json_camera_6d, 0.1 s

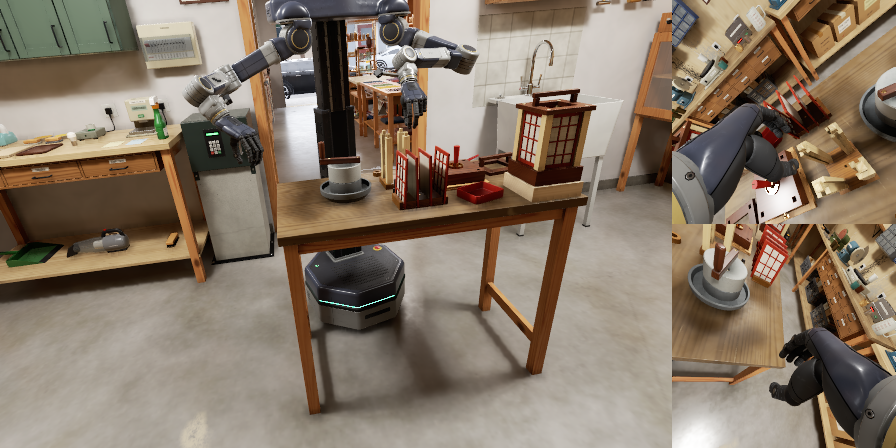R -269 -197 1151, 8 90 43, 96 6 -29, 43, tips 15 18 124, 21 76 125, 4 77 125, -12 77 122, -27 79 109. L 258 -354 1315, 8 91 41, -12 -40 91, 44, tips 15 -17 124, 24 -76 125, 7 -77 126, -10 -40 66, -21 -39 60. Base. Camera 1303, -8 -90 -43
{"right": {"position": [-0.269, -0.197, 1.151], "rotation": [0.285, -0.438, 0.852, 0.955, 0.056, -0.291], "gripper": 0.043, "thumb": [0.015, 0.018, 0.124], "index": [0.021, 0.076, 0.125], "middle": [0.004, 0.077, 0.125], "ring": [-0.012, 0.077, 0.122], "little": [-0.027, 0.079, 0.109]}, "left": {"position": [0.258, -0.354, 1.315], "rotation": [-0.990, 0.120, -0.077, -0.119, -0.398, 0.910], "gripper": 0.044, "thumb": [0.015, -0.017, 0.124], "index": [0.024, -0.076, 0.125], "middle": [0.007, -0.077, 0.126], "ring": [-0.010, -0.040, 0.066], "little": [-0.021, -0.039, 0.060]}, "base": [0.000, 0.000, 0.000]}

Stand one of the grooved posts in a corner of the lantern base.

{"right": {"position": [-0.270, -0.197, 1.151], "rotation": [0.285, -0.438, 0.852, 0.955, 0.055, -0.291], "gripper": 0.043, "thumb": [0.015, 0.018, 0.124], "index": [0.021, 0.076, 0.125], "middle": [0.004, 0.076, 0.125], "ring": [-0.012, 0.077, 0.122], "little": [-0.027, 0.078, 0.109]}, "left": {"position": [0.248, -0.336, 1.324], "rotation": [-0.985, 0.136, -0.107, -0.153, -0.395, 0.906], "gripper": 0.043, "thumb": [0.015, -0.017, 0.124], "index": [0.024, -0.076, 0.125], "middle": [0.007, -0.077, 0.126], "ring": [-0.010, -0.041, 0.066], "little": [-0.021, -0.039, 0.060]}, "base": [0.000, 0.000, 0.000]}
